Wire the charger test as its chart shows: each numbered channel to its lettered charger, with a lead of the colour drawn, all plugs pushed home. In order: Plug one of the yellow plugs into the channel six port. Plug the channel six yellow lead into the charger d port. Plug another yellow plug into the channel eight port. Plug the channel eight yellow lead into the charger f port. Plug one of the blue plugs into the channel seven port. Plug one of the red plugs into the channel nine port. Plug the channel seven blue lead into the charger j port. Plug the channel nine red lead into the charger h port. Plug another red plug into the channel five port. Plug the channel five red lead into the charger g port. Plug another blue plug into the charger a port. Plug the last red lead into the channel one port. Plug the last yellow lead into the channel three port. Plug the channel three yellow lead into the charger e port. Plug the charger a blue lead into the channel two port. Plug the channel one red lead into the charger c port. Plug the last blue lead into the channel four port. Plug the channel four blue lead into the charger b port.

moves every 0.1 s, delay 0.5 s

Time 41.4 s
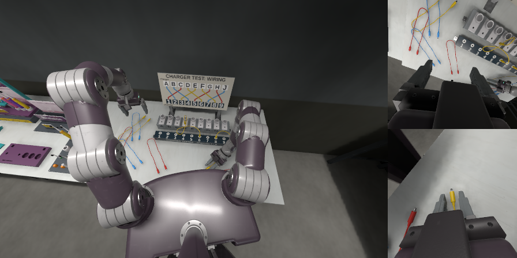C558 R524722313441570461444500583032e561613345 L420644368500600500599500516094e435552309

hold
hold
hold
hold
R500482499502499498500
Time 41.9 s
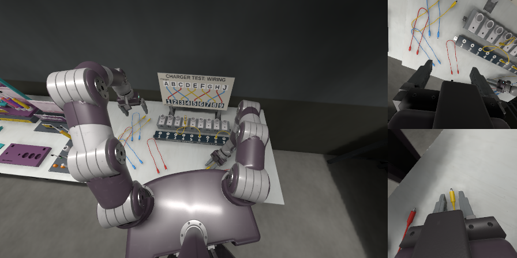C558 R524722313441570461444500583018e561614345 L420644368500600500599500516094e435552310

R500464501504497496500
R499457508508492491500
R499457515513487486500
R498459520517485484500
R497464523518485484500
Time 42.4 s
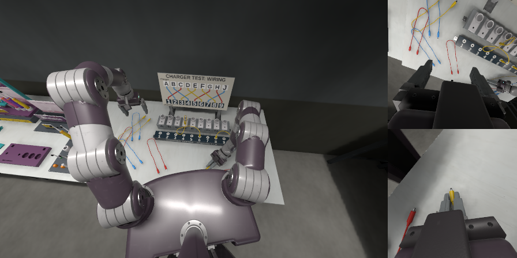C558 R524721313441571461444500583011e560610345 L420644368500600500599500516094e435552309

R496468526519485485500
R496472530520486485500
R495477534520488485500
R494482538521490485500
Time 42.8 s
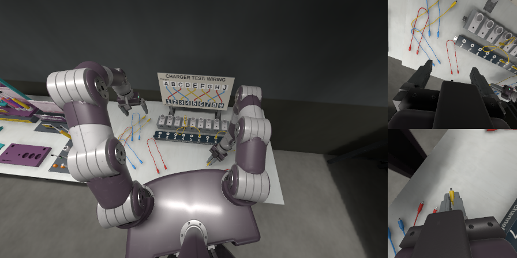C558 R524703318459585467433497574011e546581342 L420644368500600500599500516094e435552309

R493487543522491486500
R492491545523493486500
R491495548523495486500
R489497551524497486500
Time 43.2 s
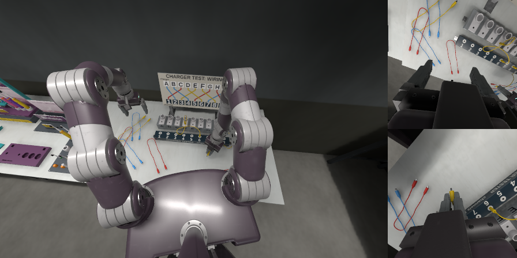C558 R522690332487599489418495557011e530562331 L420644368500600500599500516094e435552310

R488499556524500487500
R487502559524503487500
R488511557521506488500
R490519550518506491500
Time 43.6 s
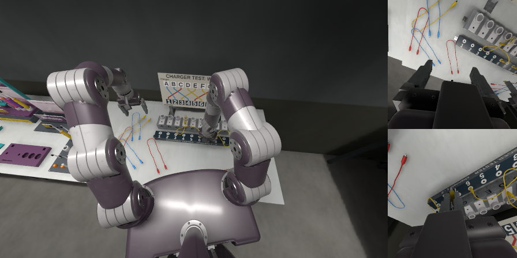C558 R519685351508597522411497545011e520563320 L420644368500600500599500516094e435552310

R495524531512504495500
R500524512506502498500
R502515502
hold
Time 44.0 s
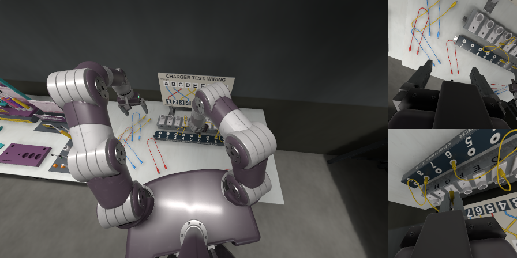C558 R514686376528581551412501547011e509578324 L420644368500600500599500516094e435552310

hold
hold
hold
hold
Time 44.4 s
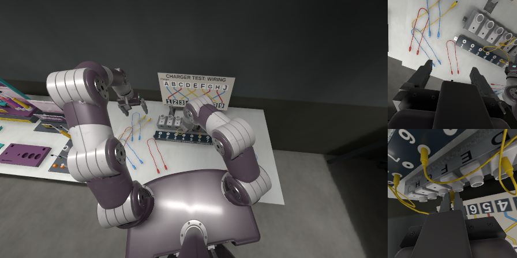C558 R512696387537571560415501552011e506592327 L420644367500600500599500516094e435551309

R502504500
R503508500
R502507500
R501505500
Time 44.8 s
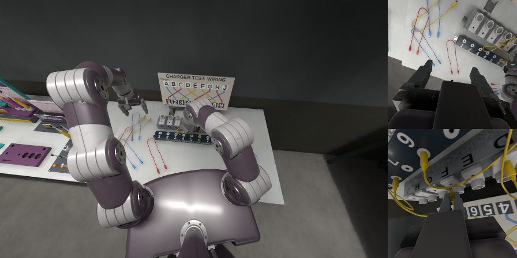C558 R512696388537571560415500552011e506593328 L420644368500600500599500516094e435552309

R501506499
R501508498
R501509498
R502511498
